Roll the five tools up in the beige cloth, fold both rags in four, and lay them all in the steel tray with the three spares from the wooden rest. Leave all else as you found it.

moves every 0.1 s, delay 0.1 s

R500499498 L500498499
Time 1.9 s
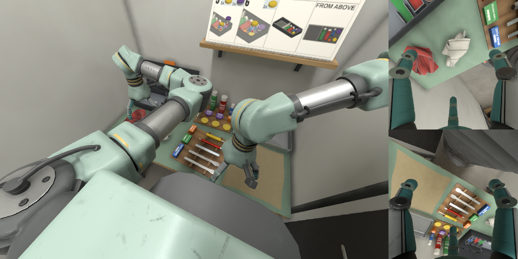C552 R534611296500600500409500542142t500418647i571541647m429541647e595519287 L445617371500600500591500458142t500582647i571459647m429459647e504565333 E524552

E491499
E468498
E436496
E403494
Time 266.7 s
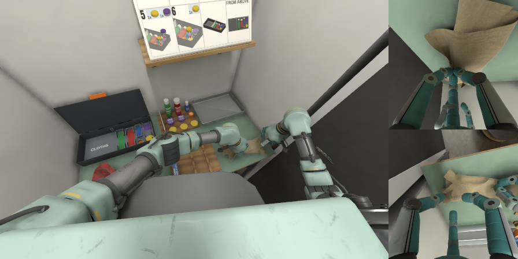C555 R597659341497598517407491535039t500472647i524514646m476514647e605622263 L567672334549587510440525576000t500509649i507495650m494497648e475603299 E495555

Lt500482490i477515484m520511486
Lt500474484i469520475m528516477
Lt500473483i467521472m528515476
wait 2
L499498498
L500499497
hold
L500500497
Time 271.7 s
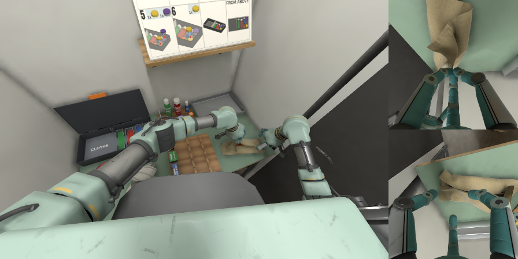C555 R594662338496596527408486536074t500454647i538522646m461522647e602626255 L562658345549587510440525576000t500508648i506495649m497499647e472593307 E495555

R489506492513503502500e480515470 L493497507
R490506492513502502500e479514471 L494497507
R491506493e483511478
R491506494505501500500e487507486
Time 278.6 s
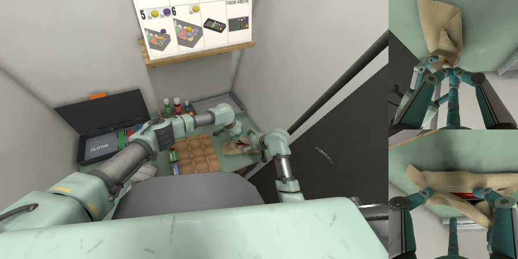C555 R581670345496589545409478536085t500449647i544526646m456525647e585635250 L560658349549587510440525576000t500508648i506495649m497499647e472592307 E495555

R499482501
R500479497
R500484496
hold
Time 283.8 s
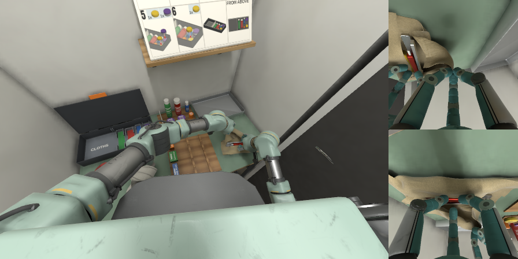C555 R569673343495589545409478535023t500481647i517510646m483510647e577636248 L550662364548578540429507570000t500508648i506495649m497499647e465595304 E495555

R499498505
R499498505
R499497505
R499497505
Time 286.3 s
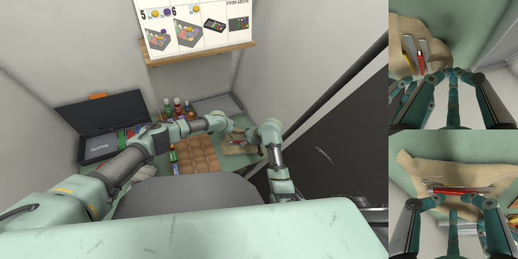C555 R574666345499595532408487538035t500473647i522513646m478513647e578634259 L550662364548578540429507570000t500508648i506495649m497499647e465595304 E495555

R524499493480501492500
R525499492479500492500
R525499492479500492500e493489533 L498498498
R525500492479501493500
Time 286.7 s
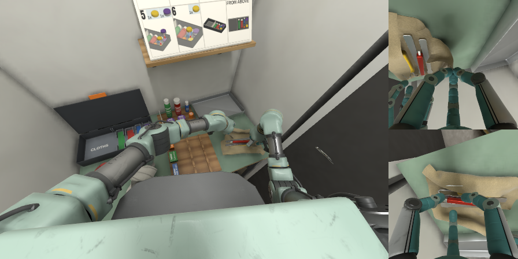C555 R585668344508599510408503540037t500473647i523513646m477513647e581632270 L554663365548578540429507570000t500508648i506495649m497499647e468597306 E495555

R523500492480501493500
R521499493482501493500
R517498497484499494500e514482525
R516498495486500495500e540475518
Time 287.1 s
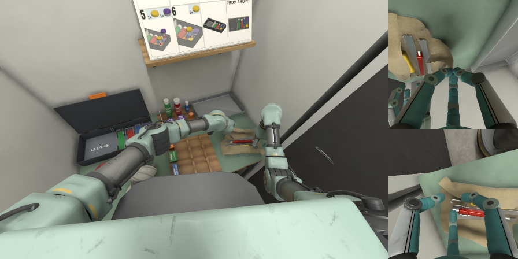C555 R593669341515598487410519539037t500473647i523513646m477513647e577629279 L554663365548578540429507570000t500508648i506495649m497499647e467597306 E495555

R513498494490500496500e542477511
Re527485505
R502498495
hold
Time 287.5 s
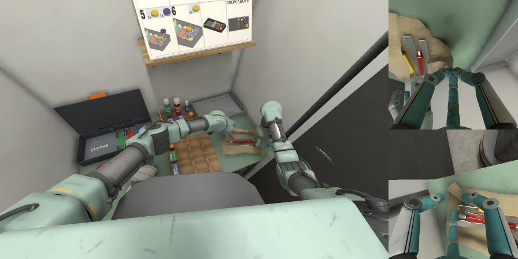C555 R598669340519595477410526536037t500473647i523513646m477513647e589622283 L554663365548578540429507570000t500508648i506495649m497499647e467597306 E495555

hold
hold
hold
R499497498
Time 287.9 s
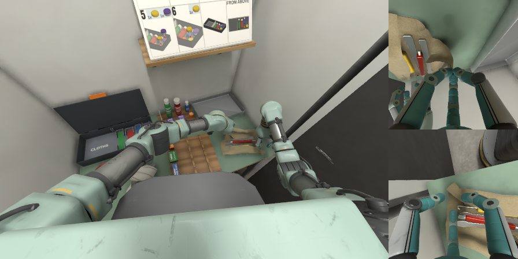C555 R597669340519595477410526536037t500473647i523513646m477513647e589622283 L553663365548578540429507570000t500508648i506495649m497499647e467597306 E495555

hold
hold
R501498497499493502500t500499500i502501500m499501500e505497501
R505501496497487504500t500497500i503502500m497502500e512494500
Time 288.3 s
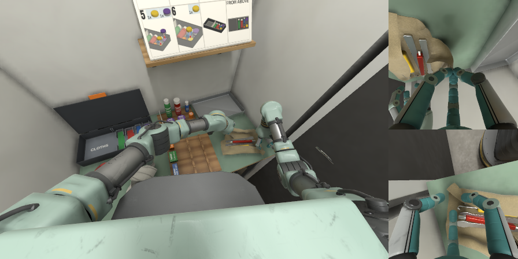C555 R597669340519596477410526534038t500473647i523513646m477513647e589622283 L553663365548578540429507570000t500508648i506495649m497499647e467597306 E495555

R508503495496482505500e517491499
R509505494495480505500m498501500e518490499
R509505494495479505500e518489499
R508505495496479505500e517490500
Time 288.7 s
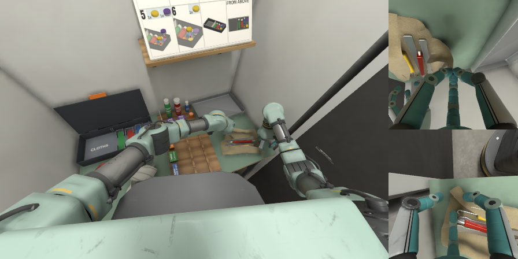C555 R601671338518595476403522513044t500470647i526515647m474515647e595619282 L554663365548578540429507570000t500508648i506495649m497499647e467597306 E495555

R506506496497485504500e511493500
R503508496
R501510496
R500510496
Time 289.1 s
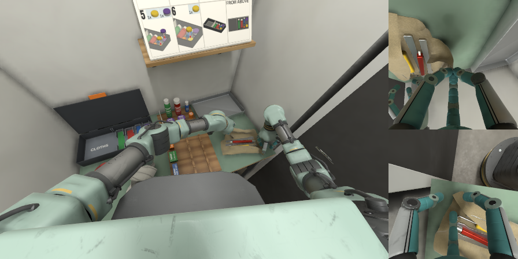C555 R602674338518595476402519500044t500470647i526515647m474515647e598618281 L553663365548578540429507570000t500508648i506495649m497499647e467597306 E495555

R498507494
R497503492
R496500491
R496498490
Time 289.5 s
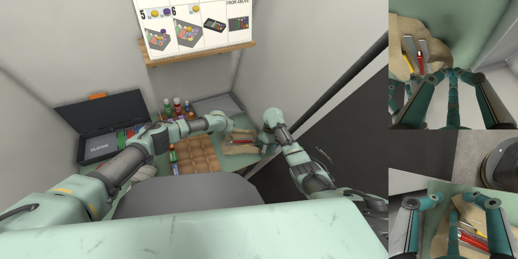C555 R602676336518595476402519499044t500470647i526515647m474515647e598619280 L553663365548578540429507570000t500508648i506495649m497499647e467597306 E495555

R495497491
R495497490
R495498490
R496498491t500504500i497498500m504498500
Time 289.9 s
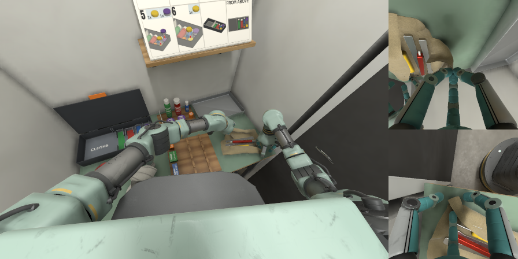C555 R601676333518595476402519499044t500470647i526515647m474515647e599619278 L553663365548578540429507570000t500508648i506495649m497499647e467597306 E495555

R496497494t500505500i496498500m505497500
R497496498t500505500i496498500
R497495500t500505500i496498500m505497500
R497495502t500505500i496498500m505497500
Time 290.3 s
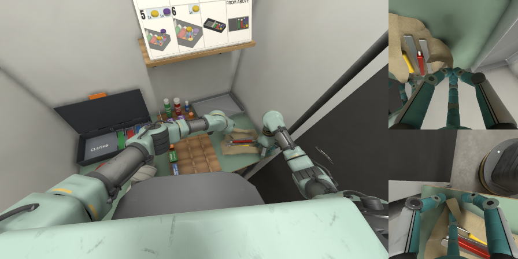C555 R600676332518595476402519499034t500475647i523513647m478513647e600620276 L553663365548578540429507570000t500508648i506495649m497499647e467597306 E495555

R497495502t500505500i496498500m505497500e503494507
R497495503t500505500i496497500m505497500e504492508
R497494503t500505500i496497500m505497500e504493508
R497495502t500505500i496497500m505497500
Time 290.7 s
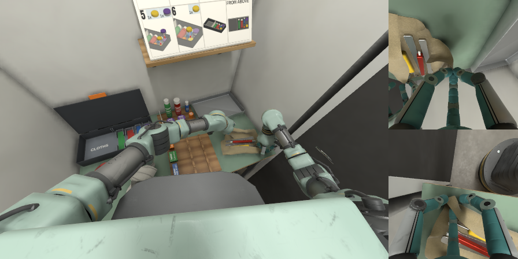C555 R599675333518595476402519499023t500481647i518510647m484509647e601618277 L553663365548578540429507570000t500508648i506495649m497499647e467597306 E495555

R497495502t500505500i496498500m505497500
R497495502t500505500i495498500m505497500
R497496502t500505500i495498500m505497499
R497497502t500505500i495497500m506497499
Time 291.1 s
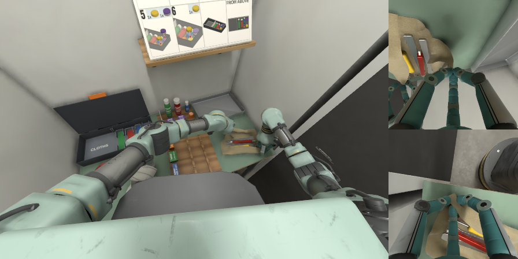C555 R598674334518595476402519500009t500488647i513508647m490506647e601617279 L553663365548578540429507570000t500508648i506495649m497499647e467597306 E495555

R497499502t500505500i495497500m505497500
R497499502t500505500i495497500m504497500
R497499502t500505500i495497500m505497500
R497499502t500506499i495497499m506496499
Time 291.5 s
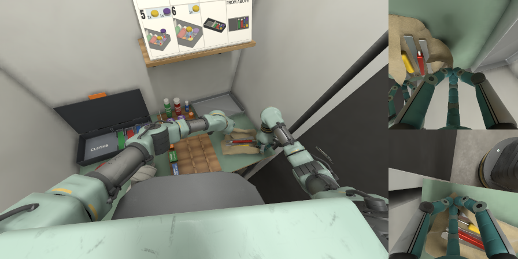C555 R598674335518595476402518499001t500492648i509505648m493504648e600617280 L553663365548578540429507570000t500508648i506495649m497499647e467597306 E495555

Rt500507499i494496499m507496499
Rt500503499i492496499m503498498
Rt500503498i492496498
Rt500509495i490495494m512492493
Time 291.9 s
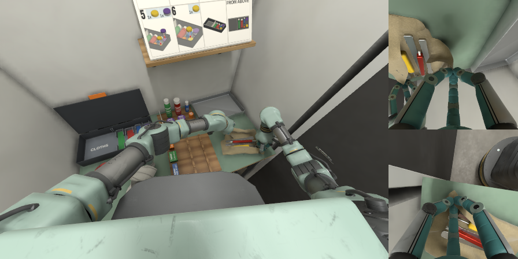C555 R598674336518595476402519499000t500493649i508504649m493505650e599617281 L553663365548578540429507570000t500508648i506495649m497499647e467597306 E495555

Rt500517491i481490486m523487485
Rt500524486i473485477m532482476
Rt500526484i471484475m534481473
hold
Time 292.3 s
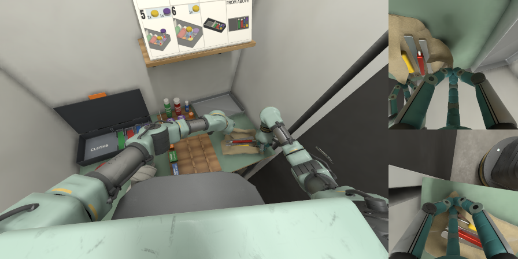C555 R597674336518595476402519499000t500494648i506503648m493505650e599617281 L553663365548578540429507570000t500508648i506495649m497499647e467597306 E495555

hold
Ri472484476
hold
R499495501
R498490506
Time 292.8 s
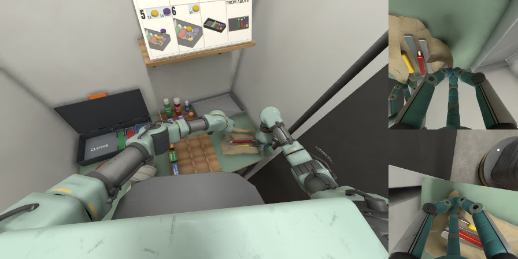C555 R597674336518595476402519500000t500495648i506503648m493506650e599617281 L553663365548578540429507570000t500508648i506495649m497499647e467597306 E495555

R498488510501500500500e501490512
R498488512504501500500e504489511
R499491512505502500500t500524484e504492507
R499492512507502500500
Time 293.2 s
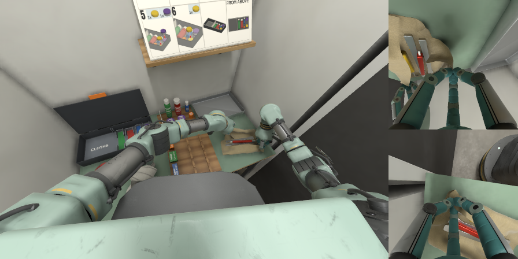C555 R597671340518596478402519501000t500495648i506503648m493506650e601614283 L553663365548578540429507570000t500508648i506495649m497499647e467597306 E495555

R498494512507502500500
R498496512506502500500
R497497512505502500500
R497499512504502500500
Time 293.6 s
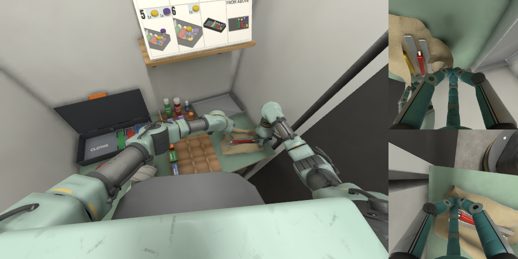C555 R597670344517597484402518504000t500495648i506503648m493506650e601614284 L553663365548578540429507570000t500508648i506495649m497499647e467597306 E495555

R497499512504501500500
R497499511504501500500
R497499511505501500500
R497499511505502500500
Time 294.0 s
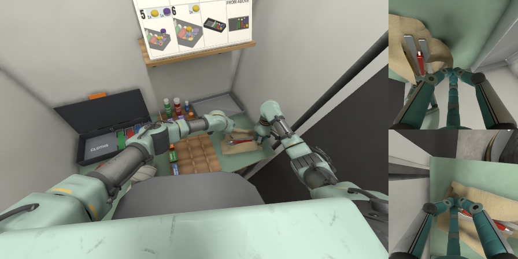C555 R596671349517598488402518507000t500495648i506503648m493506650e599614286 L553663365548578540429507570000t500508648i506495649m497499647e467597306 E495555

R496499511505502500500
R496499511504502500500
R497499509503501499500
hold
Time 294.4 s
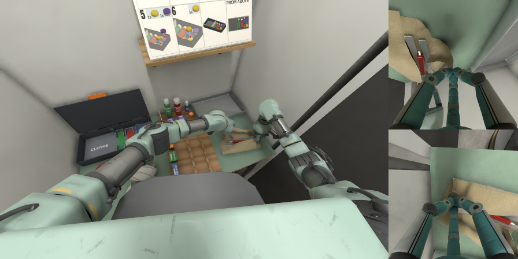C555 R595671353517598492402518510000t500495648i506503648m493506650e597614288 L553663365548578540429507570000t500508648i506495649m497499647e467597306 E495555

hold
R499498500501500500500
hold
hold
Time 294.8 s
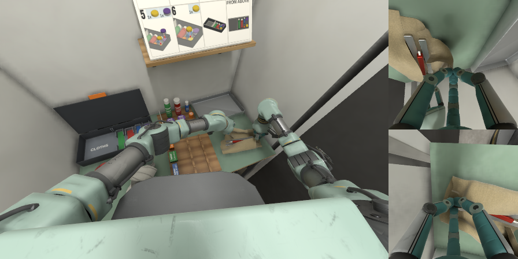C555 R595671354517598493402518510000t500495647i506503648m493506650e597614288 L553663365548578540429507570000t500508648i506495649m497499647e467597306 E495555

L500496495
L500494492
L501493490e498497502
L501492489
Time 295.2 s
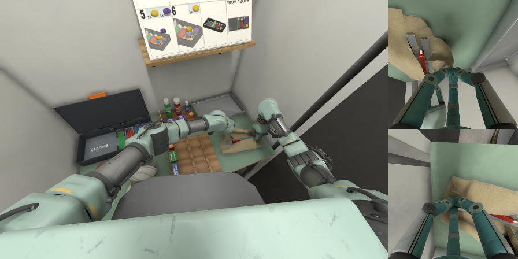C555 R595671354517598494402518510000t500495647i506503648m493506650e597614288 L554662364548578540429507570000t500508648i506495649m497499647e467597306 E495555

L502492488
L502492488
L501493488
L501493489
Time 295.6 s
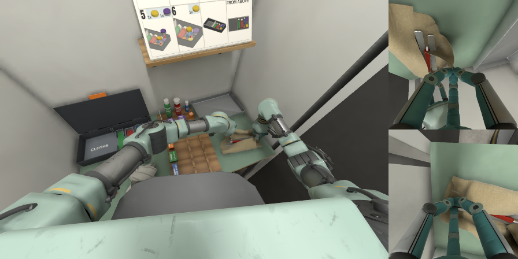C555 R595671354517598494402518510000t500495647i506503648m493506650e597614288 L555660361548578540429507570000t500508648i506495649m497499647e465597307 E495555

L501493489
L501493489
L502494489
L502494489
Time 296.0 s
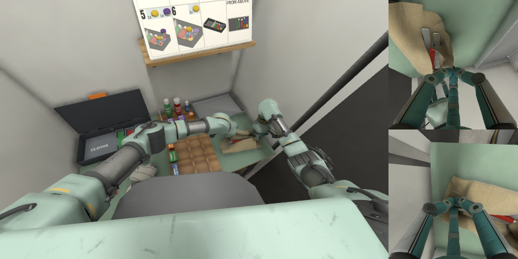C555 R595671354517598493402518510000t500495647i506503648m493506650e597614288 L555659358548578540429507570000t500508648i506495649m497499647e464597307 E495555

L502494489
L501494489
L501494489
L501494489
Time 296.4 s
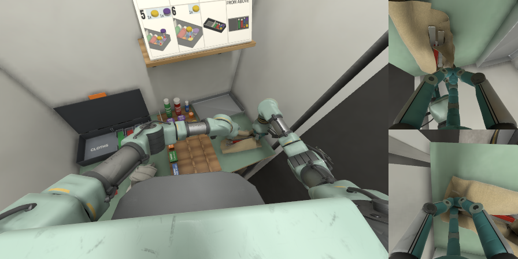C555 R595671354517598494402518510000t500495647i506503648m493506650e597614288 L556657354548578540429507570000t500508648i506495649m497499647e463598307 E495555

L501494489
L502494489
L501494490
L501494490
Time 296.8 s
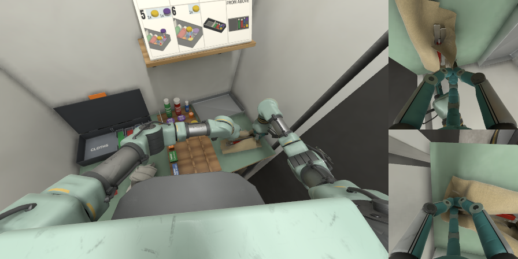C555 R595671354517598494402518510000t500495647i506503648m493506650e597614288 L557656351548578540429507570000t500508648i506495649m497499647e462598306 E495555

hold
hold
hold
hold
hold
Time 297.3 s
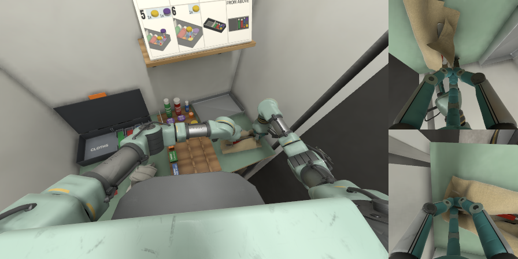C555 R595671354517598494402518510000t500495647i506503648m493506650e597614288 L557655350548578540429507570000t500508648i506495649m497499647e462598306 E495555

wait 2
R499497499 L499498498
R498497501 L499498497
R498498502 L499497496
R498498503 L499497496
R498498503 L499497496
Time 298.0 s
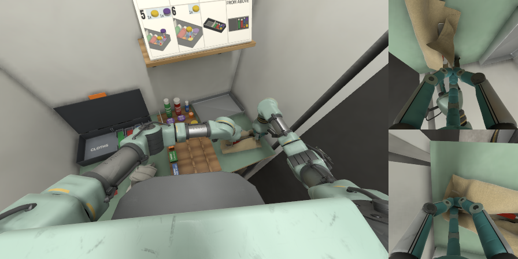C555 R595671355517598493402518510000t500495647i506503648m493506650e596614289 L557655349548578540429507570000t500508648i506495649m497499647e462598306 E495555

R498498503 L499497496
R498498502 L499497496
R498498502 L499497496
R498498503 L498497496
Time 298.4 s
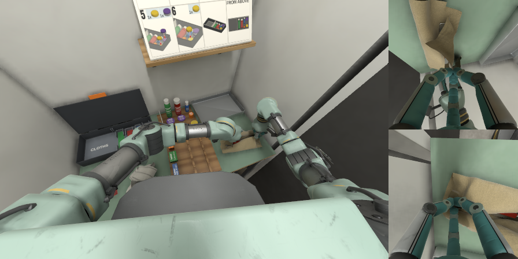C555 R595671356517598493402518510000t500495647i506503648m493506650e596613290 L557654348548578540429507570000t500508648i506495649m497499647e462598306 E495555

R498498503 L498497496
R498498503 L498497496
R498498502 L499497496
R498498501
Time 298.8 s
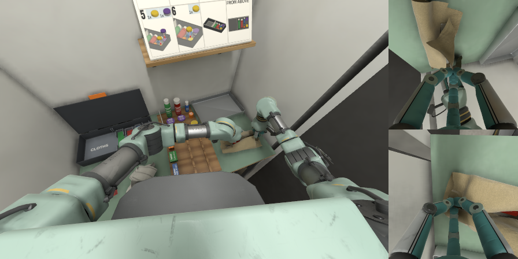C555 R595671357517598493402518510000t500495647i506503648m493506650e595613291 L557654347548578540429507570000t500508648i506495649m497499647e461599306 E495555

hold
hold
R499497499
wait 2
R499496499500500499500
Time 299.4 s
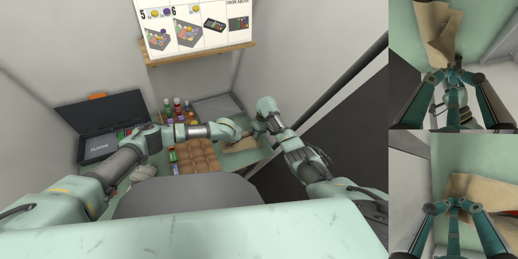C555 R594671358517598493402518510000t500495647i506503648m493506650e595613291 L557654347548578540429507570000t500508648i506495649m497499647e461599306 E495555

R499495500501500498500 L498498498
R499493500501500497500
R500493500501500497500
R500493500501500497500 L498498498
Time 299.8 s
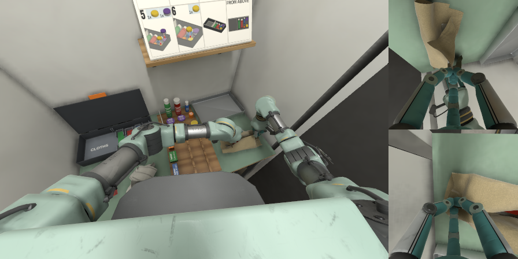C555 R595670358520598494403520510000t500495647i506503648m493506650e594613292 L557654347548578540429507570000t500508648i506495649m497499647e461599306 E495555

R499493500501500497500 L497498498
R499493500501500497500
R499493500501500497500
R499493500501500497500 L498498499
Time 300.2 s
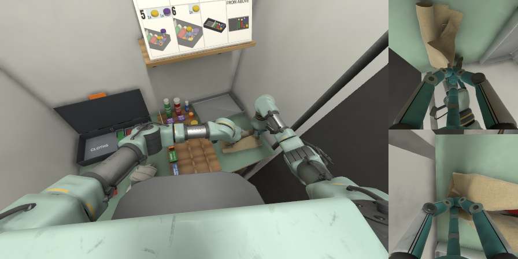C555 R595669359523597495403523510000t500495647i506503648m493506650e594613292 L557654347548578540429507570000t500508648i506495649m497499647e460599306 E495555

R499493500501500497500 L498498498
R499493500501500497500 L498498498
R500493500501500497500 L498498498
hold
